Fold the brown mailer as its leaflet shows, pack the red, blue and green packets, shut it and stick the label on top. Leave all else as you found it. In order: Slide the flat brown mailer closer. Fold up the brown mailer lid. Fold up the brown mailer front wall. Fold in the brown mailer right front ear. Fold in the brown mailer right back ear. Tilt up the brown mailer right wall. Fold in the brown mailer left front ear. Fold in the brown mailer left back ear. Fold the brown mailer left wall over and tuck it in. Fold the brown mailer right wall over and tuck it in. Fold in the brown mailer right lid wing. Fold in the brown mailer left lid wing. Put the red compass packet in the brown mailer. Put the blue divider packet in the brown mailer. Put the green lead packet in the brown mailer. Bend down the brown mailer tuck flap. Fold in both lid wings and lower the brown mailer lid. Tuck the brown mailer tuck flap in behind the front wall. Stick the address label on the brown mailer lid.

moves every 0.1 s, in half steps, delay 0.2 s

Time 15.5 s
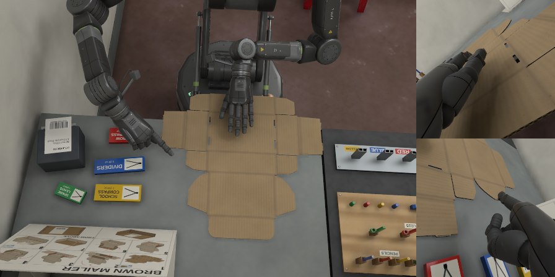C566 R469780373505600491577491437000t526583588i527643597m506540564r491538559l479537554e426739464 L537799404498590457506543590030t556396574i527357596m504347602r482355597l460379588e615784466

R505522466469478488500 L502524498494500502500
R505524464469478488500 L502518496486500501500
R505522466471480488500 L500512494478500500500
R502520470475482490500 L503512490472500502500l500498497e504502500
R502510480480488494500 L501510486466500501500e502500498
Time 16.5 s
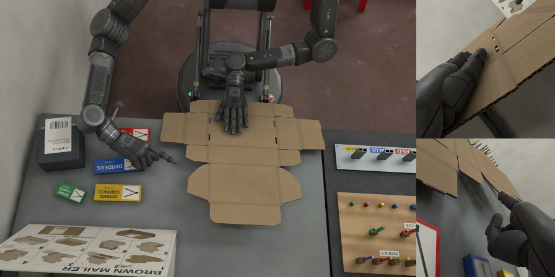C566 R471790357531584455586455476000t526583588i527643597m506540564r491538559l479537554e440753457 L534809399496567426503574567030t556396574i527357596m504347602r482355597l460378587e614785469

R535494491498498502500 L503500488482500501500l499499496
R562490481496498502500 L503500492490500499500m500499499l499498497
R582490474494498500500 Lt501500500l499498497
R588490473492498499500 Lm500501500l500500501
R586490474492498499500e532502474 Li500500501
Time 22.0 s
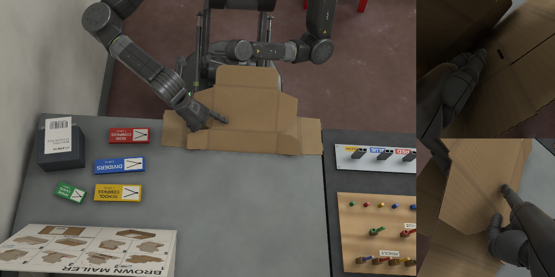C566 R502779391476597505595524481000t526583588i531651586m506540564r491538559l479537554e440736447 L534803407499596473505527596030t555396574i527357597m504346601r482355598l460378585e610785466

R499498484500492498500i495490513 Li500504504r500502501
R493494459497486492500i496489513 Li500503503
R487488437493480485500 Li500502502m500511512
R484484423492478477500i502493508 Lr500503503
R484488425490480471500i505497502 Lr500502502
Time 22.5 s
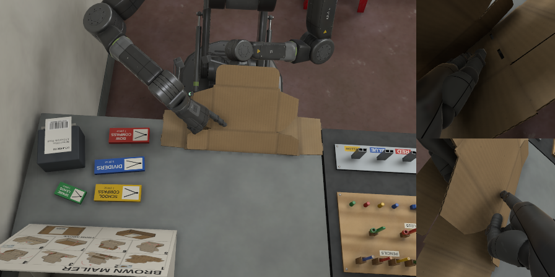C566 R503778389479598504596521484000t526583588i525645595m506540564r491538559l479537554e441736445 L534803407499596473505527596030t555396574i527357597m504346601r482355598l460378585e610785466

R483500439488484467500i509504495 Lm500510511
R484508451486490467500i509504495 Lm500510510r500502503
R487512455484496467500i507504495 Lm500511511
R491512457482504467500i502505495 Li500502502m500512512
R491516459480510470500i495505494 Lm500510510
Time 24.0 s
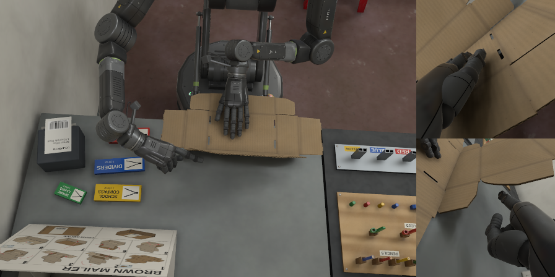C566 R486785356525593473594470482000t526583588i527644597m506540564r491538559l479537554e446745446 L534803407499596473505527596030t555396574i527357597m504346601r483356598l460378585e610785466

Lm500513513
Li500501502
Lm500513513r500502503
hold
Li500501501r500501502
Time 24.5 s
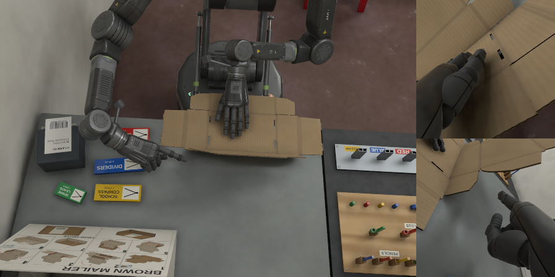C566 R477784356525593473594470482000t526583588i527644597m506540564r491538559l479537554e445743446 L534803407499596473505527596030t555396574i527357597m504346601r482356598l460378585e610785466

R504500498 Li500501502m500514513
Li500501501r500502502
Lr501503503
Li500502502
Li500501500r500501500
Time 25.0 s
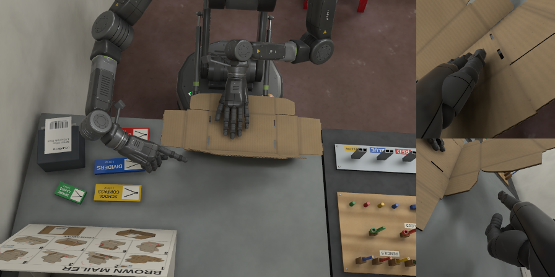C566 R477785356525593473594470482000t526583588i527644597m506540564r491538559l479537554e445743446 L534803407499596473505527596030t555396574i527357598m504346602r482355598l460378585e610785466

R496498502
R476498504 Li500500499
R460498503 Li500500499
R470498502 Li500500498r500500501
Li500500498
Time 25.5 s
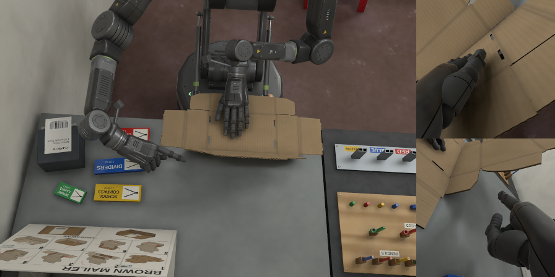C566 R475785356525593473594470482000t526583588i527644597m506540564r491538559l479537554e445743446 L534803407499596473505527596029t555396574i527358599m504347602r482356598l460378585e610785466

R500498500 Li500499497
Li501499496
Li501498495m500513512
Li501498495r501500500
R502496506502502500500 Li500499498
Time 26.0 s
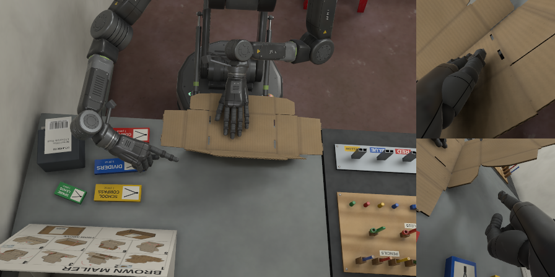C566 R471785356525593473594470482000t526583588i527644596m506540564r491538559l479537554e445742445 L534803407499596473505527596030t555396574i527356597m504347602r482355598l460378585e610785466

R500490524506506502500 L504506504i499502503
R498486550510508507500e444504554 L504498504i499502504m500514514r500501501
R496478580515512509500e422496578 L504482506i500502504
R496472602519518509500 L509464509510504501500i500500501
R497468612521520512500 L523444512514514499500r500500499
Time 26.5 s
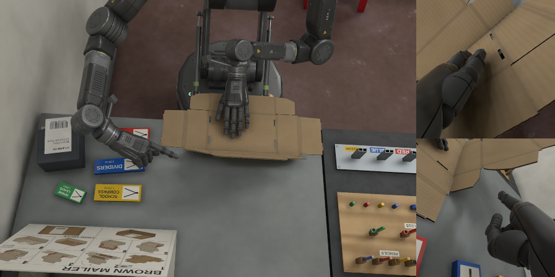C566 R471784359523594475593472478000t526583588i527644596m506540564r491538559l479537554e439743451 L534803407499596474505526596030t555396574i527356595m505347602r483355597l460378585e610785466

R499468612523518512500 L537428513516522497500m500505504e530478468
R500472602521516510500 L547422516518528497500m500495496e539470461
R499476586517514507500 L549426514518530497500m500491492
R500484558514510505500 L541440511514526497500m500491492
R500492526 L525462508510516497500m500494493
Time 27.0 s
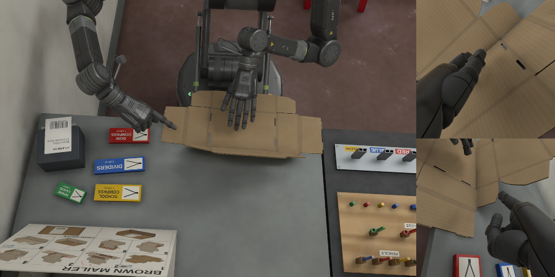C566 R468777388509599491590488459000t526583588i527644596m506540564r491538559l479537554e420736473 L541788411498599485520515597024t555396574i527357597m504358613r483356597l460378585e615781460

R501498508 L514482505506508498500m500495494
Lm500497496
R502496502
R502496502
hold
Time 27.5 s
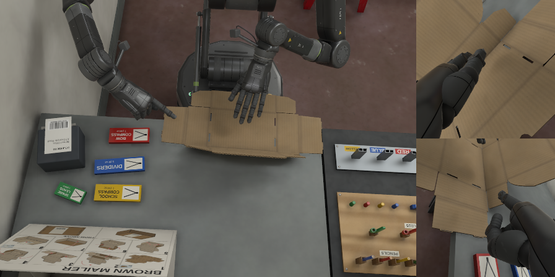C566 R468775397507600497589493454000t526583588i527644596m506540564r491538559l479537554e417733479 L547779413498600493533507594029t555396574i527357597m504348603r483356597l460378585e620777455

hold
L502500500
hold
L502500500
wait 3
Lt504502502i500502503m500501501
Lt520521513i498509510m500508507r500502503l500500501
Lt521550532i496524521m500520516r501509509l502504505
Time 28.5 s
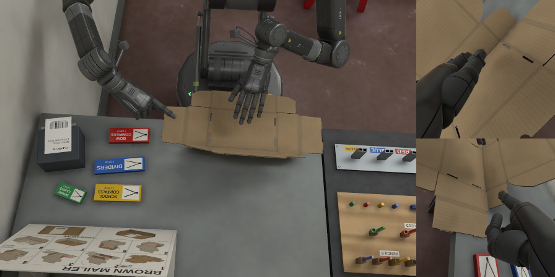C566 R468775397507600497589493454000t526583588i527645596m506540564r491538559l479537554e417732479 L547780412498600493533507594030t555396574i527357597m504347602r483356597l460378585e620777456

Lt497577544i495532523m500531519r503523518l506509511
Lt453591539i496524516m499530515r504528519l509512512
Lt446570521i498517508m499523509l509512511
Lt456541504m500515504r502515506l506508506
Lt480518496m500510501r501510503l503506504
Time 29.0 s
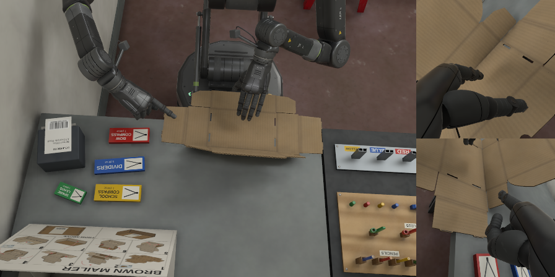C566 R468775397507600497589493454000t526583588i527645596m506540564r491538559l479537554e417732479 L547780413498600493533507594084t549484625i521389622m504381623r486380617l467388596e620777456

Lt490507498
Ri500501498 Ll501503502
Lr500501501
hold
hold
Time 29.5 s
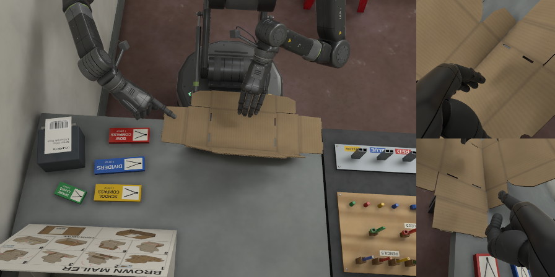C566 R468775397507600497589493454000t526583588i527644596m506540564r491538559l479537554e417732479 L547780412498600493533507594096t516512623i521395624m504394625r487393621l472396602e620777456

Ri500503496 Ll500499500
hold
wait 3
Ri500501498
L502498498500504500500t500492501i500508501m500505500r500505500l500504502
L505500492498512498500
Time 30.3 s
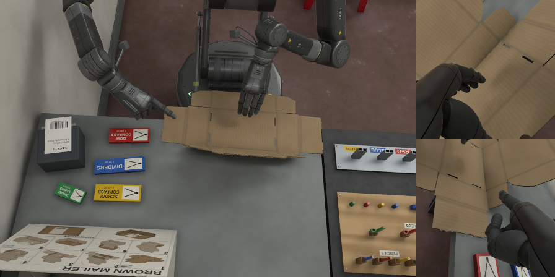C566 R468775397507600497589493454000t526583588i527645596m506540564r491538559l479537554e417732479 L547780412498600493533507594096t515512623i521395624m504394625r488393622l472397603e620777456

L507502485496522498500m500505500l500504502
Ri501503496 L510504479494530496500m500501500r500505500
L510504473494536496500m500504500
L510504471494538496500
R508498505500502500500i500502498 L510504473494538496500
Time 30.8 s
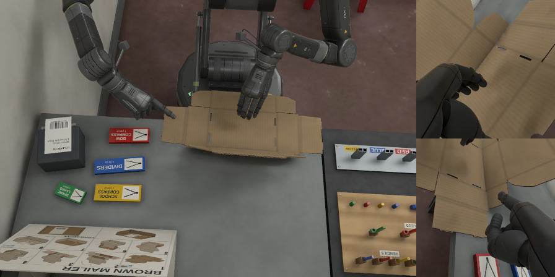C566 R468775397507600497589493454000t526583588i527644597m506540564r491538559l479537554e417732479 L548781409499600491549508587089t515504624i521403625m504399625r488400622l472404606e624775455

R521502514500504500500 L510504473494538496500
R544506527500510502500 L510504473494540496500
R571512542500516502500i500498502 L510504473494538496500
R592516553500518500500 L512504473494538496500
R600520560500520500500i500498502 L510504473494538496500
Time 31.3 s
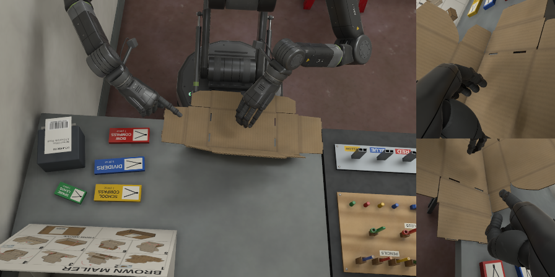C566 R474776400506600496586493450000t526583588i527646594m506540564r491538559l479537554e416732481 L550782401500599486577509563087t515504624i521403625m504402625r488402622l472404607e634769452

R600520560500522500500 L510504473494538496500
R600518560500522498500 L510504473494538496500
R600518560500522498500 L512506473494540496500
R598520558500522500500 L510504473494540496500
R600520558500522500500 L510504471492540495500
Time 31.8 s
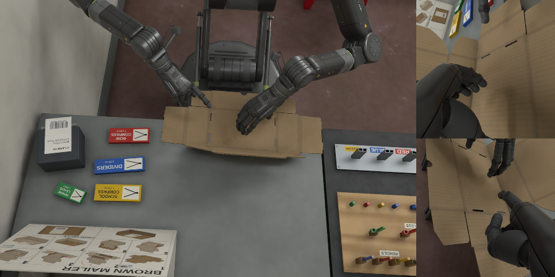C566 R499782415505600496575493435000t526583588i527643597m506540564r491538559l479537554e417736482 L553784393499598481594507533087t515504624i521403625m504402625r488402622l472404607e638762447

R598518558500522500500 L510504473492538495500
R598518558500522500500e577588460 L510506475494536496500
R598518558498522500500 L508508477494534496500
R594520559498524500500 L505514482496526496500
R583522565500530500500 L505522490498514498500
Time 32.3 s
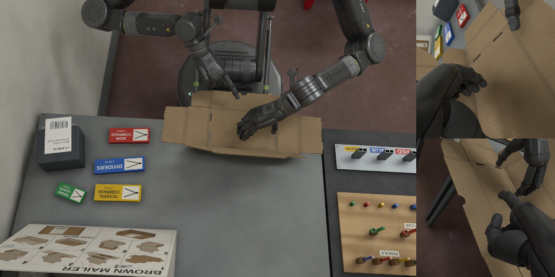C566 R525787430504600495561493421000t526583588i527643597m506540564r491538559l479537554e431756473 L555786385496597477600504499087t515504624i521403625m504402625r488402622l472404607e638757442

R573524566500534502500 L502526498
R563526565500536502500 L502524502
R552536554500534502500e588556531 L500522502
R534554533498528500500e552536534
R519560511498520500500e522520532 L500520500500500496500t501499501i501500501
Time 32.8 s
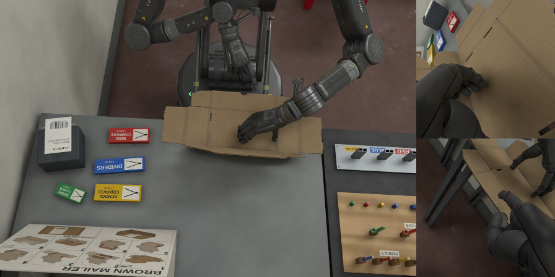C566 R543793446503600494539493408000t526583588i527643597m506540564r491538559l479537554e460779474 L555789383494597476599503489087t515504624i520403625m504402625r488402622l472404607e636757441

R508554497500512500500e506510523 L500520500
R502534480500506500500 Li502500501
R497514462 Lt502499500
R495500460 L500522500
R496498474 Lt501497501i501500500m500501500
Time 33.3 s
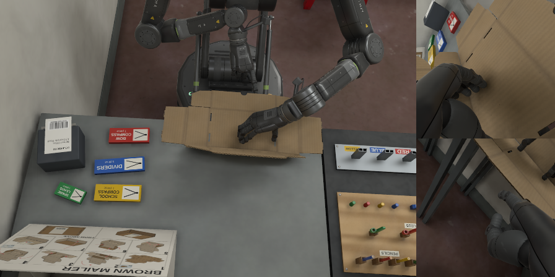C566 R549806448501600493523493403000t526583588i527643597m506540564r491538559l479537554e467784480 L555789383493597475599504489087t514504625i520403626m504402625r488402622l472404606e636757441

Lt501492501i501503500m500503500
R498498496 Lt501491501
Lt501492501
Lt501494501m500500501
Lt501496501i501503501m500499500
Lt501497501i501502501
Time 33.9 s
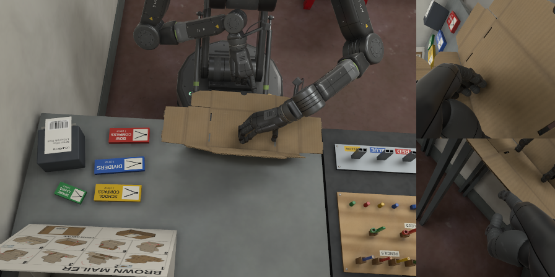C566 R548806443502600493523493403000t526583588i527643597m506540564r491538559l479537554e466783478 L556789383493597475599504489086t514504624i520403626m504404625r488402622l472404606e636757441

Lm500499500
R496500496 Lt501497500i501501500
Lt501498500
Lt501495501i501502500
Ri499500500 Lt501496501
Lt501497501i501501501
R498496498
R498486500502500500500i499500500 Lt501498501
R498474500 Li501501500
R498456498504500500500 Lt501495501i501502500
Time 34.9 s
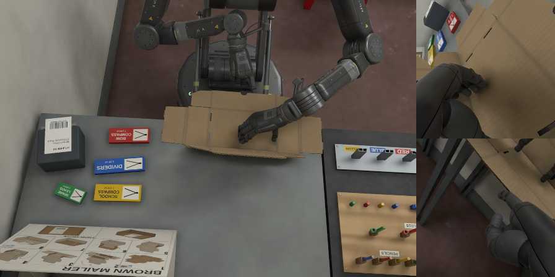C566 R548806443501600493524493403000t526583588i527643597m506540564r491538559l479537554e466783478 L556789383493597475599504489086t514504624i520403626m504404626r488402622l472403606e636757441

R498444494504500500500i500502499e524496470 Lt501491501i501504500m500501500
R499440484504500500500i501503497e527492462 Lt502490501m500502500
R498442474504502500500i501506493e527490462
R497446464504502500500i501509489 Lt502493501i501504501m500501500
R497450456504500500500i501507491 Lt501496501i501503501m500499500
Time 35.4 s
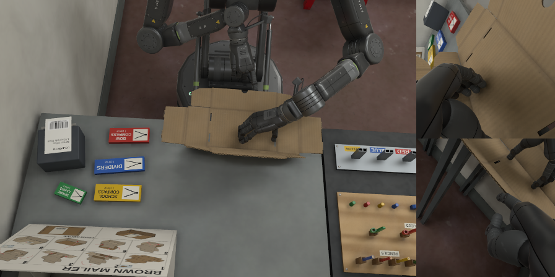C566 R548795443501600497524497403000t526583588i526640601m506540564r491538559l479537554e470783472 L556790383494597475599504489085t513503624i520403625m504404626r488402622l472403606e636757441

R496458446506500500500 Lt501497501
R495466439510500501500i500504494e508470446 Li501502501
R493476435514500503500e495454431 Lt503498501m500499500
R493486433518500505500i498506492e489444429 Lt503498500
R495496435520502504500i497509488e488446441 Lt503496501
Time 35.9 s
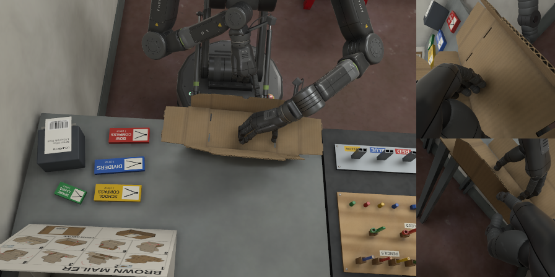C566 R547785432499600504524504403000t526583588i528641600m506540564r491538559l479537554e476778462 L555790383494597475599504489085t512503624i519403625m504404626r488402622l472403606e636757441

R494500445520502504500i496509489e492456453 Lt503493501i502504501m500501500
R495504465514502503500i496505494e494474473
Ri496500502 Lt503494501i502503501
Ri497497505 Lt503496501
Ri498496506 Lt503497501m500499500
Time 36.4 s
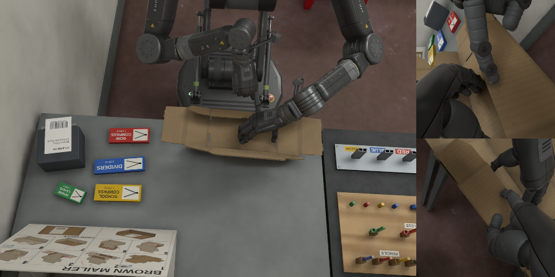C566 R546783420495598519524520405000t526583588i526645594m506540564r491538559l479537554e474767448 L556790383493597475599504489085t512503624i519402625m504404626r488402622l472403606e636757441

R494506494i500495506 Lt503498500i502502500
Ri501499501
Ri502504494 Lt504496501i502503501
Lt503496501i502503501
R498504506502502500500 Lt503497501i502502501
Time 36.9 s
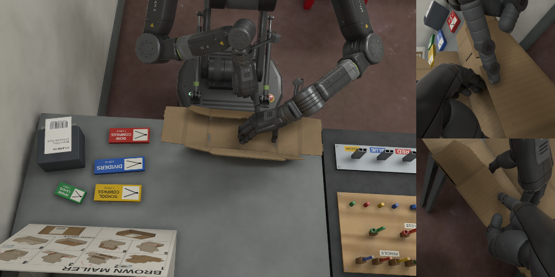C566 R546782419496598518524519405000t526583588i527642599m506540564r491538559l479537554e473766448 L556790383493597475599504489085t512503624i519402625m504404626r488402622l472403606e636757441

R499502516496502500500i499505494 Lt503498501
R499502534486502497500i499505494
R500502552480502496500i498504494 Lt503499501i502501500
R495506560480500494500i498504494 Lt503497501i502502500
R489514559484500495500 Lt504494501i502504501m500501500
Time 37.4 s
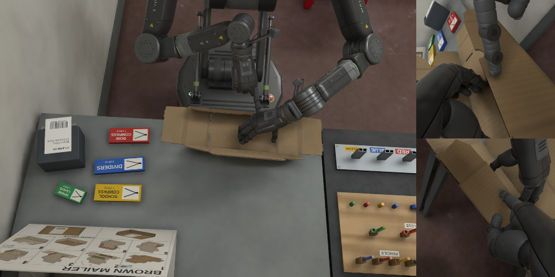C566 R546783424497599511523511403000t526583588i528647593m506540564r491538559l479537554e472768450 L556790383493597475599504489085t512503624i519402626m504404626r488402622l472403606e636757441

R478518556488500497500i498498502 Lt504493501i502504501
R470518554490500499500i499495506e461510533
R471516540494500500500i501494508e466506525 Lt503495501
R480510525498500498500i501497505e477504516 Lt503496501i502503501m500499500
R491504511i501499502e489502509 Lt503497501
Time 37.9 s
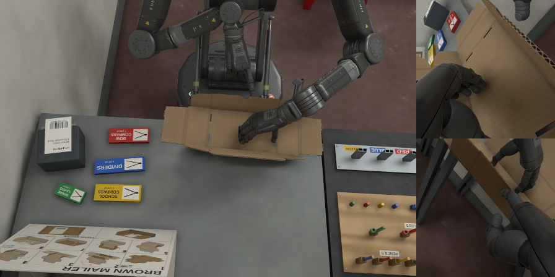C566 R542786439500600497524497403000t526583588i525646594m506540564r491538559l479537554e465773459 L556790383494597475599504489084t512502624i519402625m504405626r488402622l472403606e636757441

R498500502500500500500 Lt503498501i502502501
Ri501501499 Li502502500
Ri501503496 Lt503494501i502503500m500501500
R496500498t496485517i499486513m500498516r500496516l502497512 Lt504490501i502505501m500502500
R486506493494500496500t489442536i495440529m499520552r498515551l500507541
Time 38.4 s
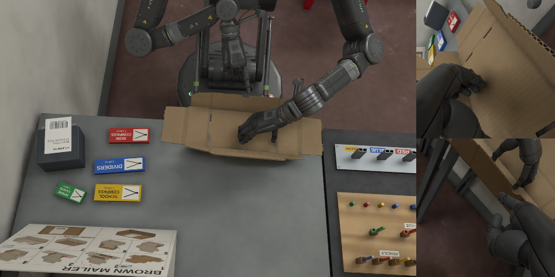C566 R540787441501600497523496403000t526583588i527643598m506540564r491538559l479537554e462773461 L555790383493597475599504489085t511503625i519403625m504404626r488402622l472403606e636757441

R473516488489500489500t489439533i495437525m499532555r496534558l493540553 Lt503493501i502505501
R455524483481500483500t493456518i496457511r497536541l494545540 Lt503496501i502504501m500499500
R444528478476500478500t498477504i499482500m499520512r499524514l496534514 Lt503497501i502503501
R439522479472498476500m499511505r500512504l497512501 Lt503498501m500498500
R437512481472498474500r500508503
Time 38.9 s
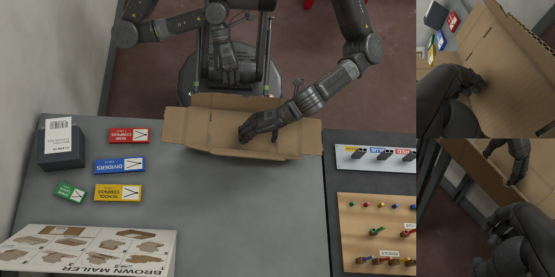C566 R534791438509599487523485404034t515525623i521582625m505568621r487567618l474572609e451771468 L556790383494597475599504489084t512503624i519402625m504405626r488402622l472403606e636757441

R439500485474500476500t499497500r500506502e408432577 Lt503498500
R439492485474500476500l500501500e425430568 Lt503494501i502503500
R437484483474500476500e435426567 Lt504492501i502504500m500501500
R435478481474498476500e445426564 Lt503493502
R437476479476498478500e458432553 Lt504495501i502503501
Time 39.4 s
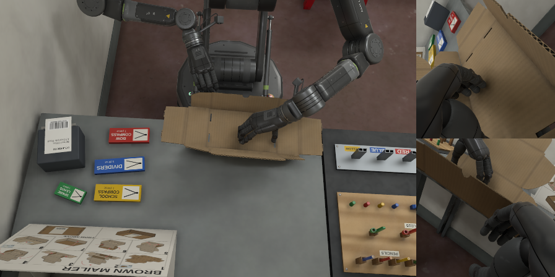C566 R519792432530588463517457411044t515518624i521577625m504576625r488577622l473578609e425755489 L555790383493597475599504489085t511503624i519403625m504404626r488402622l472403606e636757442

R446482478479498482500e473448536 Lt503496501i502502501
R462494467487502489500e489474513 Lt504497501m500499500
R479506456 Lt503498501
R490508445502506500500
R496504442508510505500
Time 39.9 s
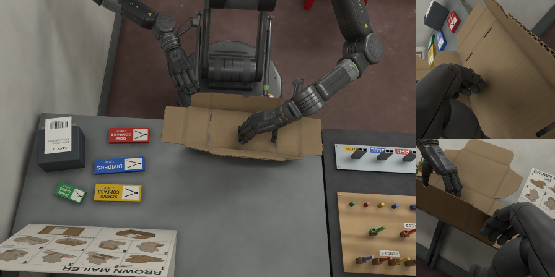C566 R506788425543575450510441420044t515518624i521577625m504576625r488577622l473579609e415740500 L555790383494597475599504489085t512503624i519403625m504404626r488402622l472403606e636757441

R505496440514510505500 Lt504495501i502503501
R512492443520510504500m501501500 Lt504493501m500501500
R526486450526508502500 Lt503492501i502504501
R537484463530508502500
R548482482532508500500 Lt503494501i502504501
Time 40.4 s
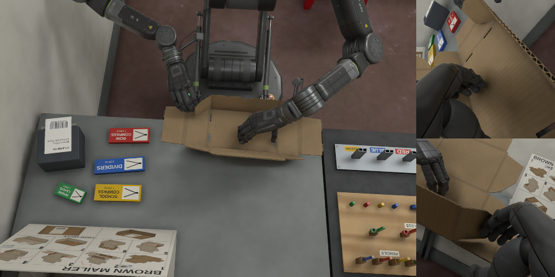C566 R506788411537581455505450413043t515518624i521575625m504576625r488577622l473579609e418745491 L555790383493597475599504489085t512503624i519403625m504404626r488402622l472403606e636757442

R552484496532508500500i499502500m499500500e534512424 Lt503495501i502503501
R554486500532506500500 Lt503497501i502502501m500499500
R552488496528504500500 Li502502500
R541490493522502500500 Lt503498501
R525496494514502501500i501500500 Lt503495501i502503500
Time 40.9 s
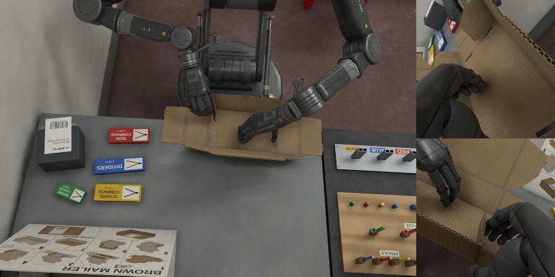C566 R519784408534591477499476403044t515518624i520577625m504576625r488577622l473579609e426748472 L555790383493597475599504489085t512503624i519403626m504404626r488402622l472403606e636757442

R512498497 Lm500501500
hold
Lt503496501i502502501
Lt503497501m500499500
Ri501500501
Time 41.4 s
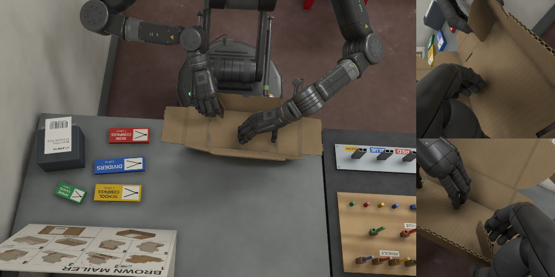C566 R523783408534593485498485401044t515518624i521577625m504576625r488577622l473579609e432749464 L555790383494597475599504489085t512503624i519403625m504404626r488402622l472403606e636757441

Lt503498500i502501500
Lt503496501i502502501
R502502498i500499500 Lt503494501i502503501m500501500
Lt503495501
Lt503496501i502502501
R500500500
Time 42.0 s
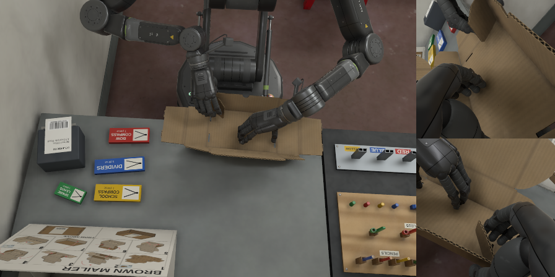C566 R523783408534593485498484401044t515518624i522577626m504576625r488577622l473579609e432750464 L555790383493597475599504489085t512503624i519403625m504403626r488402622l472403606e636757441

Lt503497501m500499500
Rt500505500i500498499m500495500r500494500l500494500 Li502502500
R502498500504500500500t500511500m500489500r500489500l500489500 Lt503495501i502503500m500500499
R506498500506500498500t500511500m500488500r500488500l500488500 Lt503492501i502504500m500501500
R510496501508500499500t500507500i499500500m500493500r500495500l500495500
R512494501508502501500t502510497i499492499m501501499r500501500l500501500 Lt503494501i502503501
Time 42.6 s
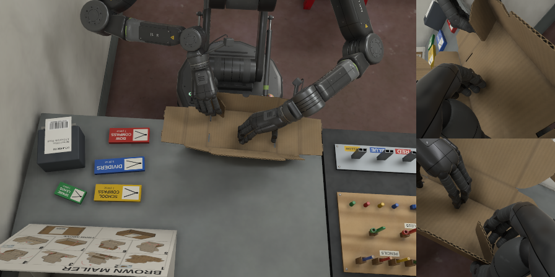C566 R524783408534593486498486401034t515523624i521575625m504569625r488569622l472571609e432750464 L555790383493597475599504489085t512503624i519403625m504404625r488402622l472403606e636757441

R512492501510502501500t504523492i499484497m501499498 Lt503496501
R510494501508502499500t505532486i500479495m501495497 Lt503497501i502502501m500499500
R506496498506502498500t504527488 Lt503498501
R504496498504500500500t503521491i500486496m500491498r500496500l500497500
Rt502516494i500485495r500494500l500494500 Lt503498500i502501500
